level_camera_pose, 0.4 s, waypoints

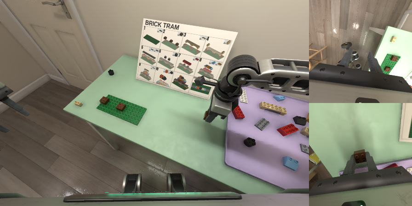R 215 387 234, 1 100 0, 40 0 91, 30. L -402 290 160, 0 100 0, 40 0 92, 46. Base. Head -1 53. Camera 461, 0 80 61, 100 0 0
R554597308501600500540500591030 L399572290500600500540500592046 B500500500 E500500

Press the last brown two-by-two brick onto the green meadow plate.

R517598314500600500540500591000 L399573290500600500540500592046
